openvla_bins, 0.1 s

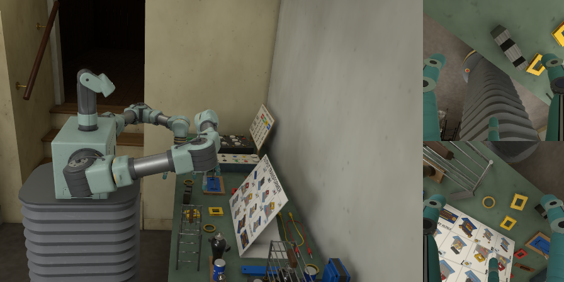R -37 145 1473, -8 93 36, -13 -37 92, 142, tips 0 -82 147, 71 41 147, -71 41 147. L -160 160 1755, -7 98 17, 97 11 -22, 142, tips 0 82 147, 71 -41 147, -71 -41 147. Base. Camera 1779, 8 -93 -36

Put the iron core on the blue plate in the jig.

128 128 128 128 128 128 255 128 128 128 128 128 128 128 128 128 132 130 126 133 124 128 255 128 128 128 128 128 128 128 128 128 128 128 128
